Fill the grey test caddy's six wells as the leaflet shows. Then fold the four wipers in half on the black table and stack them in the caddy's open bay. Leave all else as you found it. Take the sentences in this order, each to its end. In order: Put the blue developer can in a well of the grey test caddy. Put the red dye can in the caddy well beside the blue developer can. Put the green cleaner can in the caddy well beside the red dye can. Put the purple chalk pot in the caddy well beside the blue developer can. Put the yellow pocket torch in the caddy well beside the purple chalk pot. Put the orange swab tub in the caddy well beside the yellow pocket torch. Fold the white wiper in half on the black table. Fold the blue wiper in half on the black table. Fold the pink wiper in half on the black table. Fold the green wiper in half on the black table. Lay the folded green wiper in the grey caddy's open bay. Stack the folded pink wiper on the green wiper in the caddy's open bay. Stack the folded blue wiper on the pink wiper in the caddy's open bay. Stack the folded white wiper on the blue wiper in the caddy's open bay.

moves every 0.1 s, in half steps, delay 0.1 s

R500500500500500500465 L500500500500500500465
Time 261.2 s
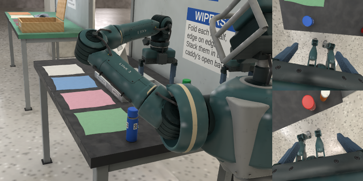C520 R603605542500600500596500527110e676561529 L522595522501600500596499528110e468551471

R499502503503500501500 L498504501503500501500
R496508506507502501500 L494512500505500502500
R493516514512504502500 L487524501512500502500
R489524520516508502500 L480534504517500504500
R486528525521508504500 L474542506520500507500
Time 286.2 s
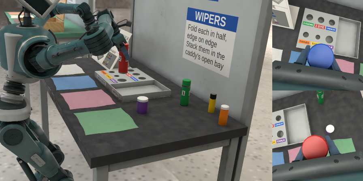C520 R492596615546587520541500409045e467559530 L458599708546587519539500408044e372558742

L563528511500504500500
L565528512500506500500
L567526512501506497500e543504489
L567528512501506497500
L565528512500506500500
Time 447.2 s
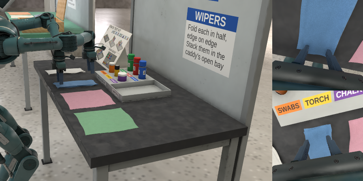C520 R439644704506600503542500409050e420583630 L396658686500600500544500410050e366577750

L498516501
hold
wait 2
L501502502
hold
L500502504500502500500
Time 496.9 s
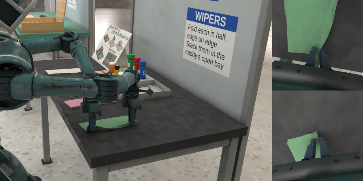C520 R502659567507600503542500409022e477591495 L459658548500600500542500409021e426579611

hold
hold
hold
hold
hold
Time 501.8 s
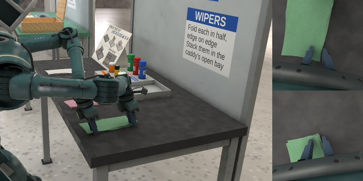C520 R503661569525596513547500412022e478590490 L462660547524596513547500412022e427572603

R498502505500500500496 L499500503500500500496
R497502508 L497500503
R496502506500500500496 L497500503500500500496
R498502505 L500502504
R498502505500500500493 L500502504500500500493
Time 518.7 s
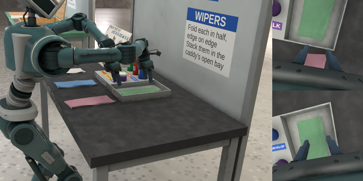C520 R522640665525596512542500409051e493582585 L479639646525596512541500409050e424566699

R446492479 L446492479
R449492480 L448492482
R454494482 L455494484
R465496488 L465496488
R477498492 L477498490
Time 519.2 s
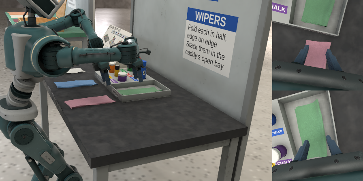C520 R509638660525596512542500409051e493580579 L466637641525596512542500409050e422561700

R490498496 L490498496
hold
L500500500
hold
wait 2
B496499500
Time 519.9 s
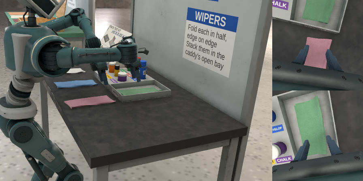C520 R508638659525596512542500409051e493580578 L465637641525596512542500409050e422561700

B486497500
B472495500
B458493499
B448491499
B443490500
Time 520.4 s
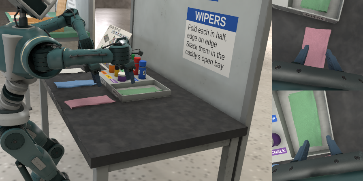C520 R495638648525596511542500409051e481580567 L452637629525596511541500409050e409561688

B443489500
B448490500
B457492499
B469495499
B483497500
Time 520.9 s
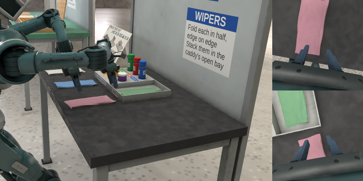C520 R476638629525596512542500409051e461580549 L433637611525596512541500409050e390561670

hold
hold
hold
hold
hold
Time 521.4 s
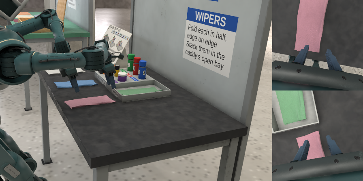C520 R475638629525596511542500409051e461580548 L432637611525596511541500409050e389561670

hold
hold
R500506500500500500492 L500506500500500500492
R500516500500498500500 L501516497500498500500
R501528502 L503528497
R503538501500496500500 L505536496500496500500
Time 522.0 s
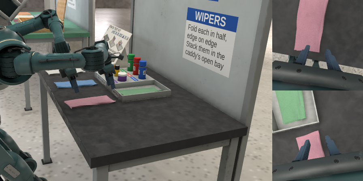C520 R475640629525596512542500409042e461581548 L432639610525596512542500409042e390562669

R502544504500496500500 L505544496500494500500
R501548502500496500500 L505546496500496500500
R501548502 L503548497500496500500
R501548502500496500500 L503546497
R501544502 L501544497500498500500
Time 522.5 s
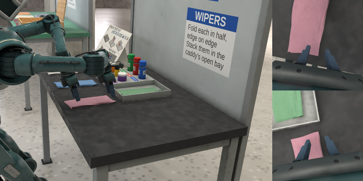C520 R475653630524596512545500411043e461588549 L433652609524596513546500411042e394570666

R500540500 L500540500
R500530500 L500530500
R501520502 L500520500
R500510500
L500504500
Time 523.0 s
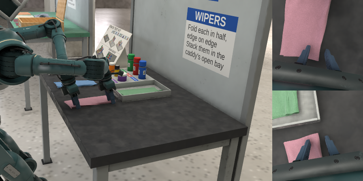C520 R475661630524596513546500411043e461591550 L433660609524596513546500411042e395573664

hold
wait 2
R500502500500500500495 L500502500498500501495
R499502503 L499502503
R499502503499500498494 L499502503500500500491
R499502503 L499504503
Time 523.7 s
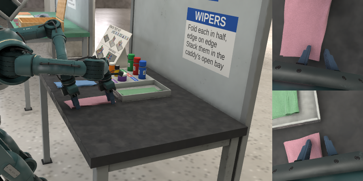C520 R475661630524596513546501411034e461591550 L433660609524596513546500411034e395574665

R499502503498500501496 L499504503499500498496
R498504505
R498504505500500500496 L499504503498500501496
R498502505
R497502503500500500496 L499504503500500500496
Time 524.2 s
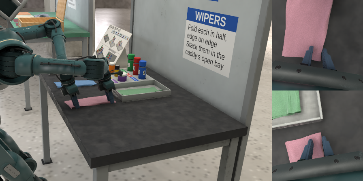C520 R475661631525596513546500411026e461591551 L433660610524596513546500411026e395573666

R498504505 L497504503
R497504503498500501496 L499504503500500500496
R498502505 L498504505
R498502505500500500496 L497504503498500501495
R496504506 L498504505
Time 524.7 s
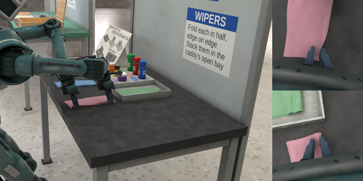C520 R474661632525596512546499411018e461591552 L433660610525596513546500411018e394573666

R496504506500500500493 L496504506500500500493
R495504509501500502493 L495504509501500502493
R497504510 L495504509
hold
R499504507500500500500
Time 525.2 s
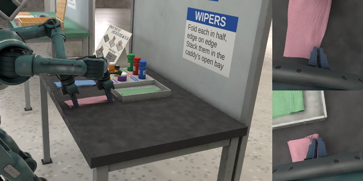C520 R473661633524596512546500411005e460591554 L432660611525596512546500411006e394573667

hold
hold
R499504503
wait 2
R500498504 L496498506
R498490505 L496490506
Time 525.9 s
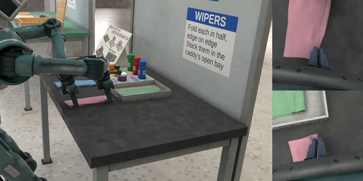C520 R473661634525596512546499411005e460591554 L432660612525596512546500411005e394573668

R497478508500500500495 L496476506500500500495
R497466508 L496466506
R497460508 L497460508
R497458508 L495458509
R497458508 L496456510
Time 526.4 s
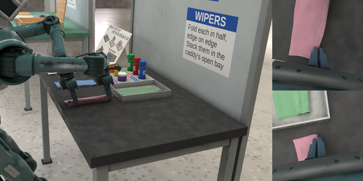C520 R472653636524596512546500411003e460587555 L431652614524596513546500411002e391567671

R495458509 L496458510
R496458510 L496458512
R496460510 L494460513
R496460510 L493460514500502500500
R496460512500502500500 L493460516
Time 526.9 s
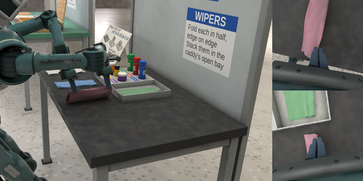C520 R471643638525596512546500411003e460583557 L430642616525596512546500411002e388562674

R494460513 L492460518500502500500
R494460513500502500500 L492462518501504502500e479474517
R494460513500504500500 L492462518
R494460513 L492460518500502500500
R494462513500502500500 L492460518500502500500
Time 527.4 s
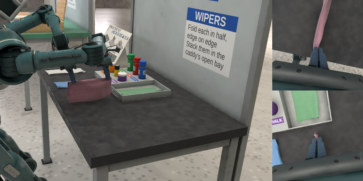C520 R470631642525596511543500410003e459577561 L428630622524596512544500410002e381555680

R495460515502502499500 L492462518
R494462513500502500500 L494464517500502500500
R496466510500502500500 L493468516500504500500
R497476508500502500500 L494476511
R498484505 L497484508
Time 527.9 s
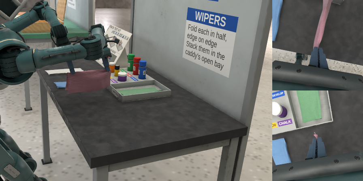C520 R469621645525596511542500409003e457573564 L426621626525596511542500409002e377552684

L500492504
R501498502
hold
R500500500
hold
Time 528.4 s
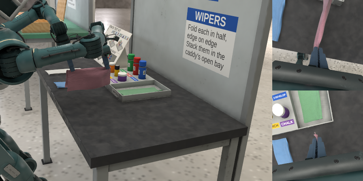C520 R469619646525596511541500409003e457572565 L426618627525596511541500409002e375551685

hold
hold
hold
hold
hold
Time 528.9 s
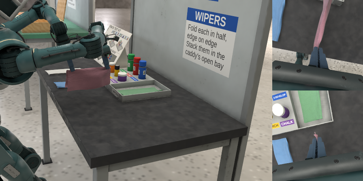C520 R469619646525596511541500409003e457572565 L426618627525596511541500409002e375551685

hold
B505501500
B516502500
B531504501
B544507501
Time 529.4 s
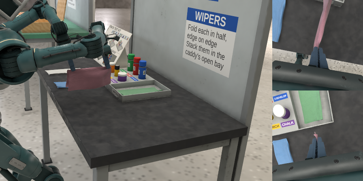C520 R471619648525596512542500409003e462572569 L429618630525596512541500409002e380551689

B553508501
B557508501
B555508501
B548507501
B537506501
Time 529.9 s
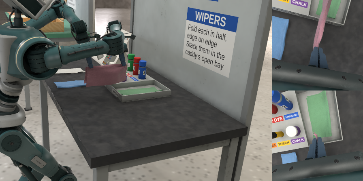C520 R494620668525596511542500409003e484572589 L451619649525596511542500409002e402551708

B524504500
hold
hold
hold
hold
